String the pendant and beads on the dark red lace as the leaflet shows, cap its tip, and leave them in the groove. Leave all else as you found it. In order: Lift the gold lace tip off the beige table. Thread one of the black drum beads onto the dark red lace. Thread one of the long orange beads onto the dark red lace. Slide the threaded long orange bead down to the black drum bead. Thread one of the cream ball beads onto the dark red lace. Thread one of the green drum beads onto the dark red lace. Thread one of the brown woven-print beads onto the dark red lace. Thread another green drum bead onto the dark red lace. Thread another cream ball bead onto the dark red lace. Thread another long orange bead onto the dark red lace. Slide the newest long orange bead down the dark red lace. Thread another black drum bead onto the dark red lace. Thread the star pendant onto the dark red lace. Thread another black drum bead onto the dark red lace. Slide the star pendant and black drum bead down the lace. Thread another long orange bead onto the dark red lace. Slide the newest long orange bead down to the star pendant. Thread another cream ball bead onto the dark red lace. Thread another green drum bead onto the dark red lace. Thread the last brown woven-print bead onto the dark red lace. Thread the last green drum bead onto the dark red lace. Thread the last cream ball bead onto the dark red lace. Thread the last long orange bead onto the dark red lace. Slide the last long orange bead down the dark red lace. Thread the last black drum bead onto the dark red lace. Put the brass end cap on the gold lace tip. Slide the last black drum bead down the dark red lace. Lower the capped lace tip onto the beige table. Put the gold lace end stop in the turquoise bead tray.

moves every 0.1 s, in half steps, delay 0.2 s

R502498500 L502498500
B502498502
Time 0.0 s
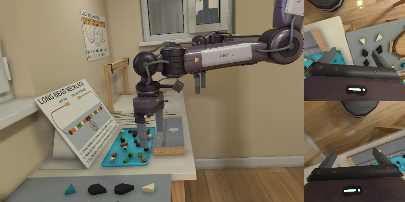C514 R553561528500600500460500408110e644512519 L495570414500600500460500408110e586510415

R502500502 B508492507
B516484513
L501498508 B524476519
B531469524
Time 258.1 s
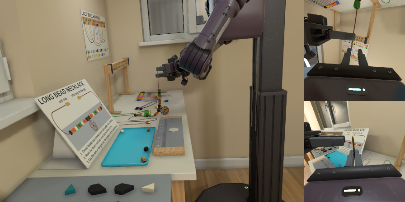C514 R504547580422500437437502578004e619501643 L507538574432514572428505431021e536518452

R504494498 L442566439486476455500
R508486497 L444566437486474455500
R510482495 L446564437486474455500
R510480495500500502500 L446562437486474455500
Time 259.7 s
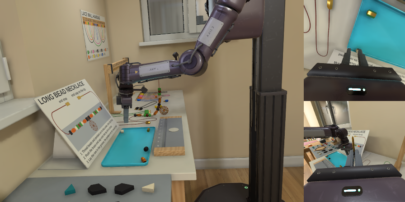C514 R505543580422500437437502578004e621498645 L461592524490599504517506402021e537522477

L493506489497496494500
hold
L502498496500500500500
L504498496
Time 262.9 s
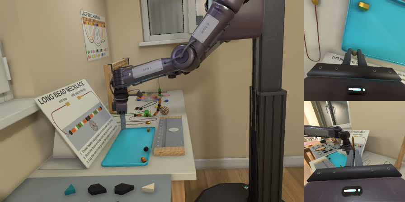C514 R505543580422500437437501578004e621498645 L459595521494600502508503400017e532519477

L556432561518522542500
L557426565518524544500
L559426567519526546500
L561426568521526546500
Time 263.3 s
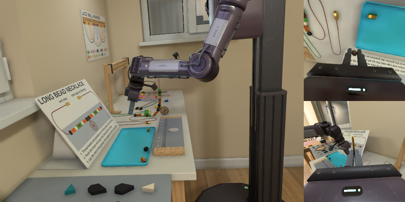C514 R506543580422500437437501578004e621498645 L469581532467593516491514401017e546527462

L563424566521526546500
L563424564520524544500
L560424560520524544500
L560422560521524546500
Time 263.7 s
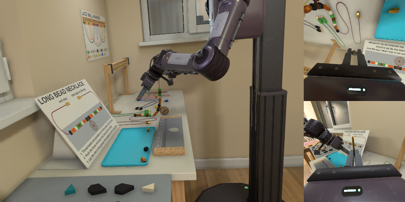C514 R505543580422500437437501578004e621498644 L482564547443574537466520408017e546520443

L562422560519522546500
L564420560519522546500e478506540
L564420558519522548500e486514544
L558426557518520544500e494516543
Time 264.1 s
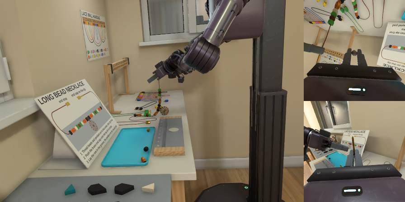C514 R505543580422500437437501578004e621498645 L496547561432546557444518419017e538515442

L547436554516518541500e496514539
L523456550513516533500e489506535
L498478546510514525500e483500530
L487490535508510517500e484496524
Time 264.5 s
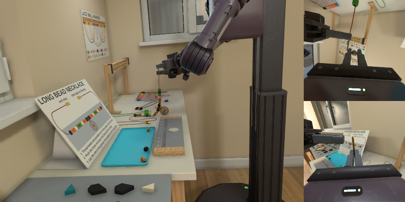C514 R505543580422500437437501578004e621498645 L508531574432514572428507431017e536518451

L488496521505506510500
L493498509
L500498500500500502500
hold
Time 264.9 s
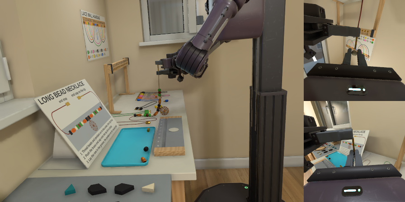C514 R505543580422500437437501578004e621498645 L506529582437501577423501437017e534517456

L502500498
hold
hold
hold
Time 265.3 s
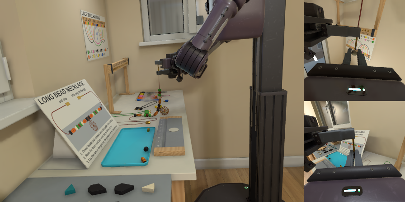C514 R505543580422500437437502578004e621498645 L506528583437500577423500437017e534517457

hold
L509498489496500498500
L516498478491500495500
L522504462487502491500
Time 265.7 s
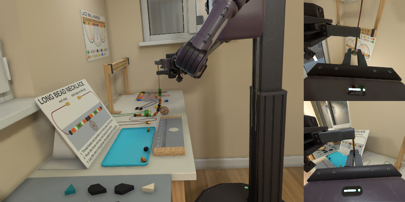C514 R505543580422500437437502578004e621498645 L506529583437500577423500437017e534517457

L521514450481502488500
L504532439470504483500e490460439
L486552435464504477500e483442429
L473564428459504472500e485432427
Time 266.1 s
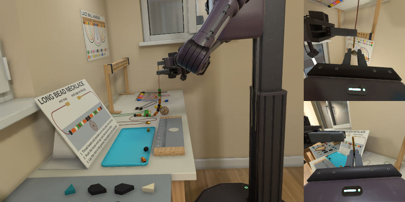C514 R505543580422500437437501578004e621498645 L510530575438512577422498437017e534515449

L468570423455506470500e479420434
L470570419453506472500e467410453
L472568418455504472500e460410478
L472568416453504470500e466432497
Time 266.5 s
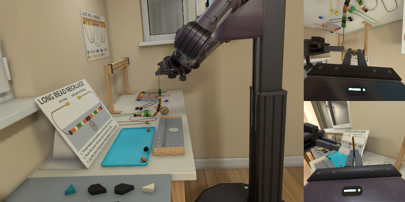C514 R505543580422500437437501578004e621498645 L505544560446547570419495441017e530500434

L469570413451504469500e471458511
L469572411451504469500e468474527
L471570410451504469500e465482538
L471568410451504469500e464488548
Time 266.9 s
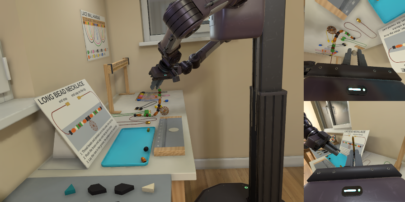C514 R505543580422500437437501578004e621498644 L498559542461578550416492446017e524486431

L471564410451504469500e463492558
L473564410451504469500e461492570
L473562410451504471500e462494580
L473560412453504470500e468504587
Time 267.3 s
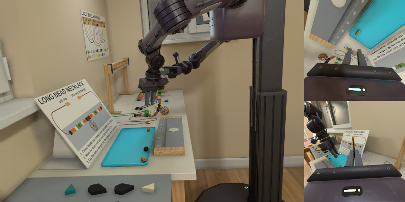C514 R505543580422500437437501578004e621498645 L490574521483597517413493452017e517483440

L476556416455504472500e475516599
L479548426459504476500e482514604
L482538439466504479500e490516605
L483532453474504484500e501524592
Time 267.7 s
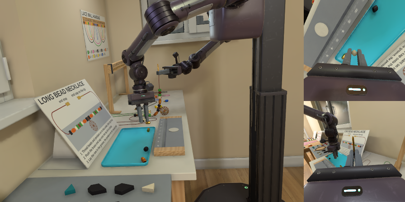C514 R505543580422500437437501578004e621498645 L484588502505598482410497456017e510483458

L489530467483502490500
L496530478489502495500
L499530490494502499500
L502528496498500500500
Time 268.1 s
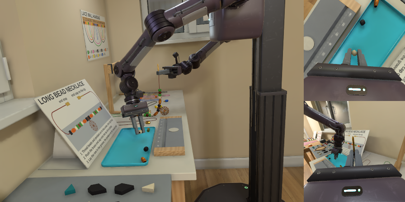C514 R505543580422500437437502578004e621498645 L480596491517591462409500458017e510488477

L502524498
L502516498
L502504498500500500510
L502502500502500500509
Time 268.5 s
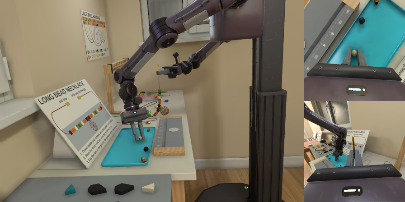C514 R505543580422500437437501578004e621498645 L480602490518590459409500459017e513494485

hold
hold
hold
hold
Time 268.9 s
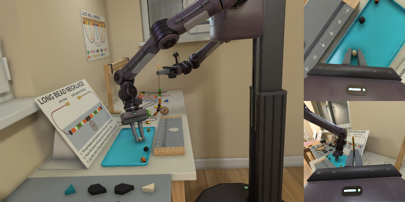C514 R506543580422500437437501578004e621498645 L480603490519589459409500459017e514495486

hold
L504494498
L504482498500502502500
L502476496506508501500
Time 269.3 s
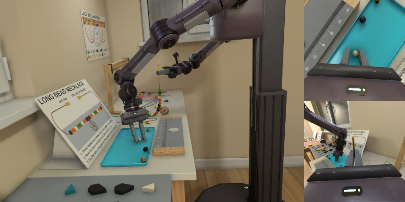C514 R505543580422500437437501578004e621498645 L480603490519589459409500459026e514495486

L502478496512516501500
L500484498520526502500
L500488500524534502500
L500488500528538503500
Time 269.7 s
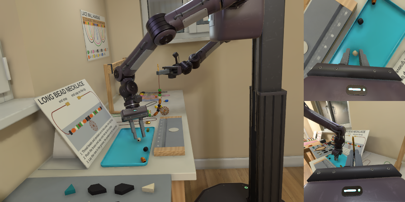C514 R505543580422500437437501578004e621498645 L479599490515591462406501465026e510489476

L502490502530538503500
L502492502528538503500
L502492502526536503500
L502492500524530502500e509476453
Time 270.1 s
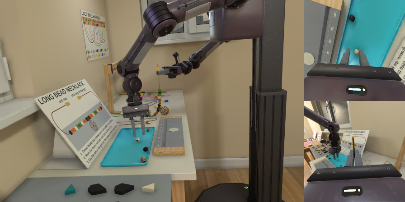C514 R505543580422500437437501578004e621498645 L479597490505598479400504493026e510482458

L502494500518524502500e509484467
L500496500512518501500
L502498500508510499500
L502498500504504502500
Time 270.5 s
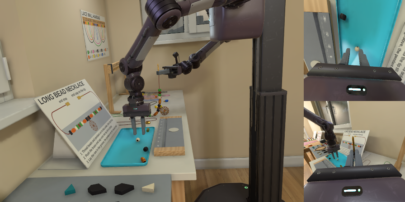C514 R505543580422500437437501578004e621498645 L479595491500600496401501517026e512478447

hold
hold
hold
hold
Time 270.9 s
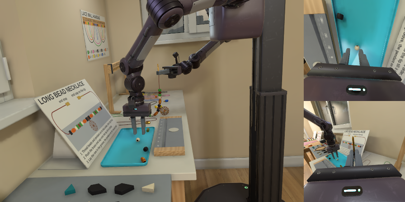C514 R505543580422500437437501578004e621498645 L479595491499600500402500522026e513477445

hold
L500500500
L496506500502502500500
L494516501502504500500
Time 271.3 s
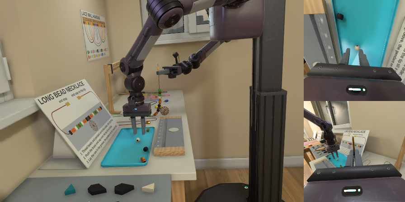C514 R505543580422500437437501578004e621498645 L479595491499600500402500522026e513477444

L494526499
L494532501500502498500
L498530500
L500522500
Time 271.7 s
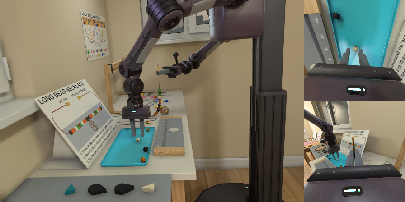C514 R505543580422500437437501578004e621498645 L478599491500600500403500524026e513480447

L504512498
L502502498500500502483
hold
hold
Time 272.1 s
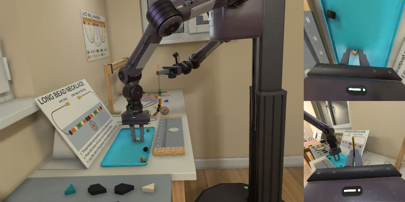C514 R505543580422500437437501578004e621498645 L477604491501600500403501524026e513483450

hold
hold
hold
L502496498
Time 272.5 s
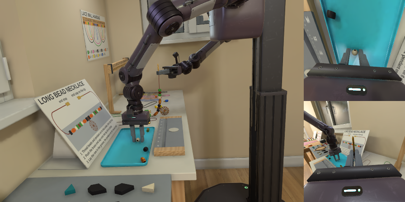C514 R505543580422500437437501578004e621498645 L477604491500600500403500524019e513483449

L502488498
L502476500
L507458511506498501500
L513442529514494503500
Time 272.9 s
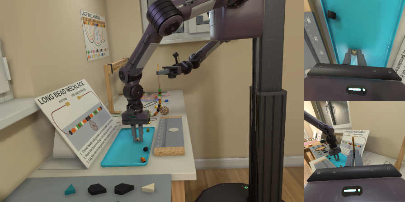C514 R505543580422500437437501578004e621498645 L477603491500600500403500524016e513482449

L521438550525488506500e514472454
L529440570535484507500
L536436585543482508500
L539428595547480509500
